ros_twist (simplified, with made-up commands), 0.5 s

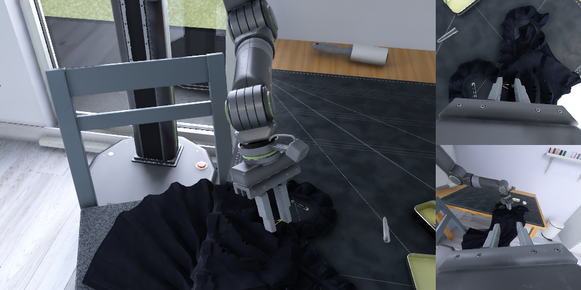R 613 17 270, -9 94 -32, 95 18 25, 36. L 584 482 42, 30 32 -90, 72 -69 0, 26. Camera 1072 468 607, -76 -14 -64, -18 98 0

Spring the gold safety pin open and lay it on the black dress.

right_twist: {linear: {x: 0.000, y: 0.000, z: 0.000}, angular: {x: 0.00, y: 0.00, z: 0.00}}
right_gripper: {position: 0.036}
left_twist: {linear: {x: -0.001, y: 0.004, z: -0.033}, angular: {x: 0.00, y: 0.00, z: 0.00}}
left_gripper: {position: 0.017}
